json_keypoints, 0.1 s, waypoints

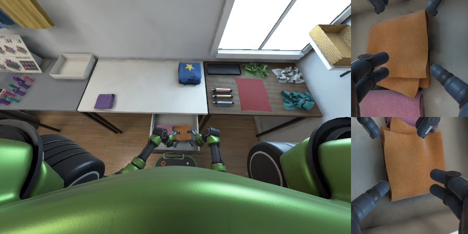R 328 -112 724, 41 52 -75, 88 -2 47, 55, tips 0 -37 146, 12 36 147, -12 35 147. L 323 -19 714, 38 -53 -76, -89 2 -46, 55, tips 0 37 145, 12 -35 146, -12 -35 147. Base. Head 0 66. Camera 91 0 1640, 41 0 -91, 0 -100 0
{"right": {"points": [278.7, -174.6, 814.2, 294.8, -111.3, 706.8, 360.7, -112.5, 742.0], "thumb": [0.0, -36.5, 145.6], "index": [11.5, 35.6, 146.6], "middle": [-11.5, 35.0, 146.6]}, "left": {"points": [277.1, 45.1, 804.7, 289.1, -17.9, 696.6, 356.0, -19.1, 730.8], "thumb": [0.0, 36.8, 145.3], "index": [11.5, -35.5, 146.5], "middle": [-11.5, -35.4, 146.5]}, "base": [0.0, 0.0, 0.000], "head": [-0.001, 1.149]}

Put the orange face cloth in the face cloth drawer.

{"right": {"points": [290.7, -180.5, 845.8, 306.3, -117.1, 738.4, 372.7, -118.2, 773.6], "thumb": [0.0, -37.7, 145.9], "index": [11.5, 35.4, 146.6], "middle": [-11.5, 35.9, 146.4]}, "left": {"points": [283.2, 40.0, 812.8, 295.2, -23.1, 704.7, 362.3, -24.2, 739.0], "thumb": [0.0, 37.3, 145.7], "index": [11.5, -35.3, 146.5], "middle": [-11.5, -35.8, 146.4]}, "base": [-0.1, -0.6, 0.000], "head": [-0.005, 1.149]}
